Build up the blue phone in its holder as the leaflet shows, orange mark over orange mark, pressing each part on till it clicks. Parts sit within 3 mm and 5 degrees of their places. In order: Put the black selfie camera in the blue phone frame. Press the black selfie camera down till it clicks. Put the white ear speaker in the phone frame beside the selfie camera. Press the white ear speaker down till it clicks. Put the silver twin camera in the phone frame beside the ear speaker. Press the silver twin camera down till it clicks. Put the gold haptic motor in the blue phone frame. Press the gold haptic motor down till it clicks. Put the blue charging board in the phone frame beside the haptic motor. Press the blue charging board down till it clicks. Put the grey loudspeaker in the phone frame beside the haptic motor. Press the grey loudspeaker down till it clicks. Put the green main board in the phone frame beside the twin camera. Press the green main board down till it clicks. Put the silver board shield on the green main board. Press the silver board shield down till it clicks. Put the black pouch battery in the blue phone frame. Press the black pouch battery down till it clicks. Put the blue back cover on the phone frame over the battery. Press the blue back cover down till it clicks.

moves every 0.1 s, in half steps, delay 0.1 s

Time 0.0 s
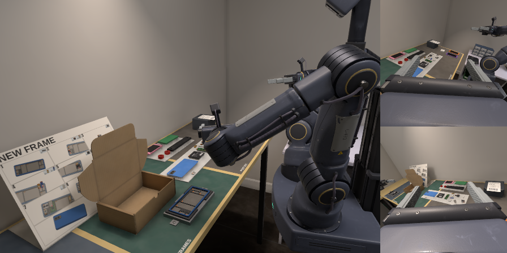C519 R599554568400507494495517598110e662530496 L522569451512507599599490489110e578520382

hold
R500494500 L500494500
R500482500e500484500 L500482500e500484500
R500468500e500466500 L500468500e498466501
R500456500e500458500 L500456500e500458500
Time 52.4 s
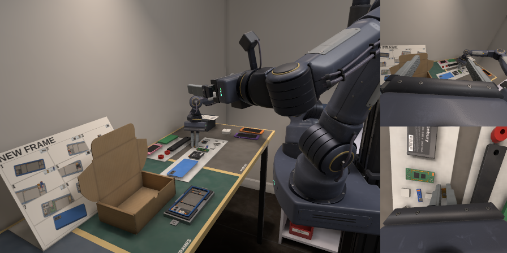C519 R500635562493596473403500526011e579556581 L510527404452507587587490549110e603494387

hold
R501490497
R501478493500504500500
R501464479500510500500
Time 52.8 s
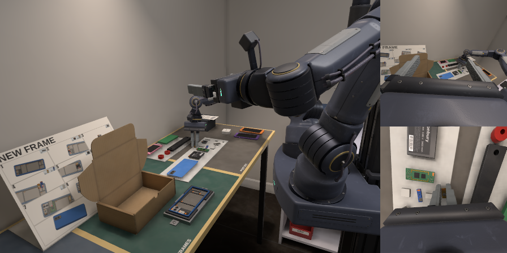C519 R500634562493596473404500527011e579555581 L510527404452508587587490549110e603494387

R500456460500518500500
R498452432500532500500
R496452406500546500500
R497462394500552500500
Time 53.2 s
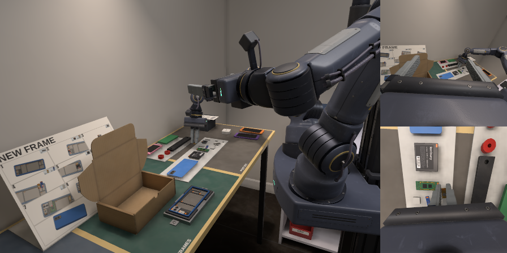C519 R499625550488596475410500544011e580544578 L510527404452507587587490549110e603494387

R497472388500554500500
R497480388500556500500
R497484390500556500500
R497488390500554500500
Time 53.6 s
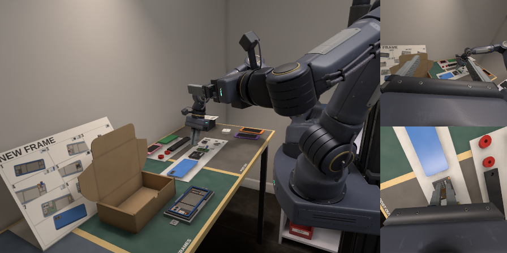C519 R498619526479596483436500577011e574531566 L510527404452507587587490549110e603494387

R497492388498556501500
R497496388498556501500
R497498390500556500500
R497502388500556500500
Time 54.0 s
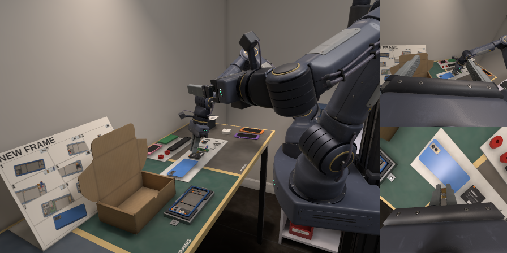C519 R497618502473596492472500596011e562522548 L510527404452507587587490549110e603494387

R497504388500556500500
R497508388500556500500
R497510390500556500500
R497516390498556501500
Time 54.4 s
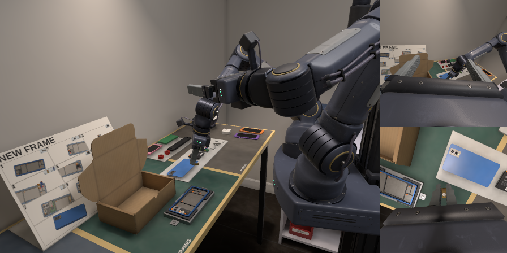C519 R496620477473596504513499599011e551522524 L510527404452507587587490549110e603494387

R497524394498554501500
R499528420500540500500
R500526451500524500500
R502518477498514501500
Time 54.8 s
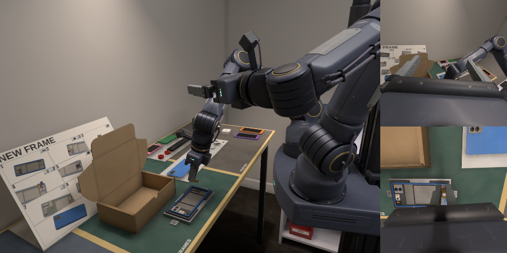C519 R495625457476596513546499589011e545528504 L510527403452507587587490549110e603494387

R501512493
hold
hold
hold
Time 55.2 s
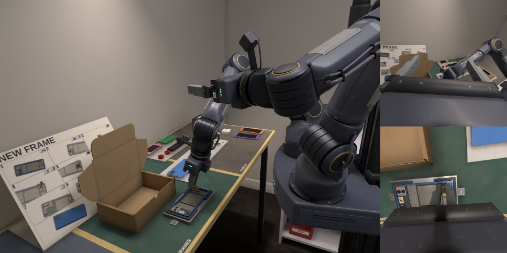C519 R495628455476596514550500587011e544529503 L510527404452507587587490549110e603494387

hold
hold
R504500503
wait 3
R503506501
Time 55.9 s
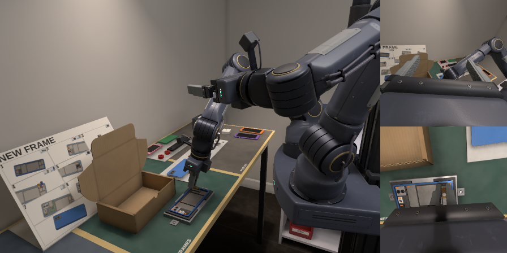C519 R495628455476596513549500587011e544529503 L510527404452507587587490549110e603494387

R503516501501498502500
R501518502
R501512502
R501506502
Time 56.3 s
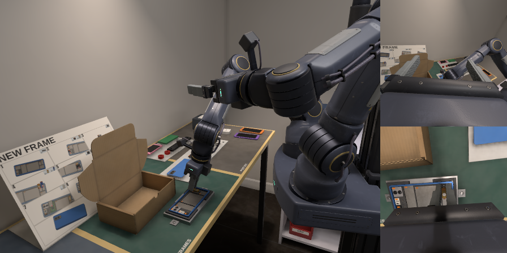C519 R495631455476596514549500587011e543530502 L510527404452507587587490549110e603494387

R503502501
R503500501
R503500501498500501505
hold
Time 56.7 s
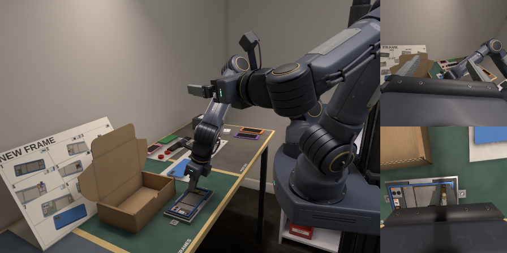C519 R495632455475596513549500587011e543531502 L510527404452507587587490549110e603494387

hold
hold
hold
hold
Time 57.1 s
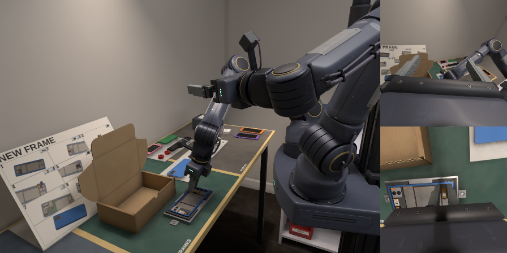C519 R495632455475596513549501587016e543531502 L510527404452507587587490549110e603494387

hold
R503494501
R503488501
hold
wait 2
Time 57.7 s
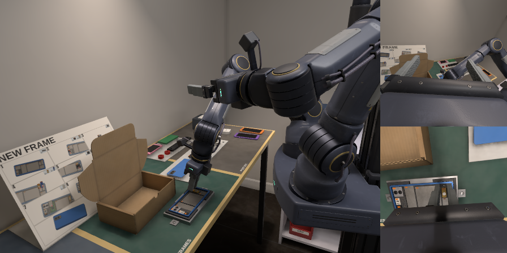C519 R495631455475596513549501587016e543530503 L510527404452507587587490549110e603494387

R506498499500500500492
R511498495500500500484
hold
hold
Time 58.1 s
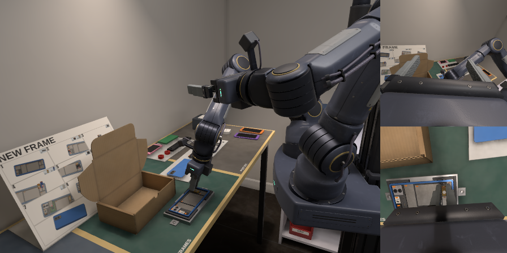C519 R496631454475596513549501587000e544530502 L510527404452507587587490549110e603494387

hold
hold
R504502503
R503506501
R503512501
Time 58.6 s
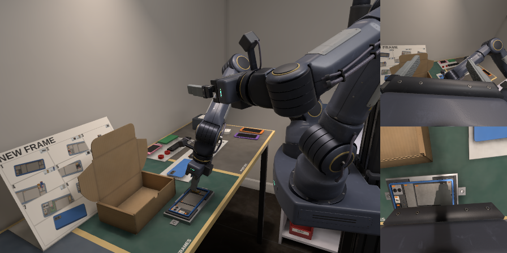C519 R496632454475596513549501587000e543530502 L510527404452507587587490549110e603494387

R503516501
R504518503
R502522504
R504524503
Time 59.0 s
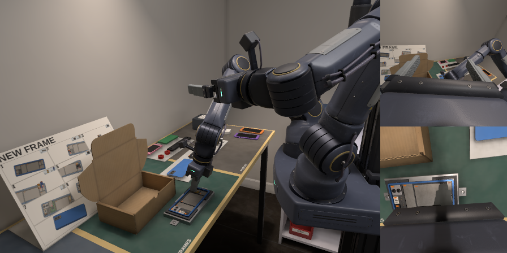C519 R496632454475596513549501587000e543530502 L511527404452507587587490549110e603494387

hold
R504516503
R504508503
R504504503
R504500503
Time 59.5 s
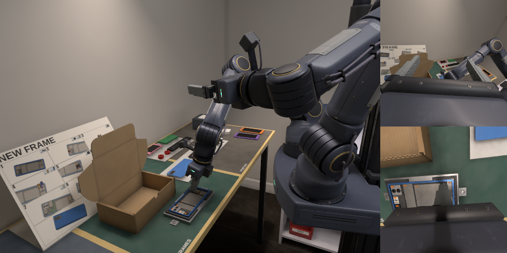C519 R496632454475596513549501587000e543530502 L510527404452507587587490549110e603494387

hold
hold
R503488505
R505474511499500498540
R507462523499498498540
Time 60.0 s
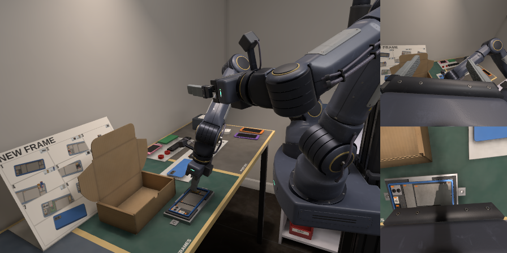C519 R496630455476596513549500587000e544529503 L510527404452507587587490549110e603494387

R510460539498498496540
R514464565496498493540
R517468585496494491500
R521474597495494489500
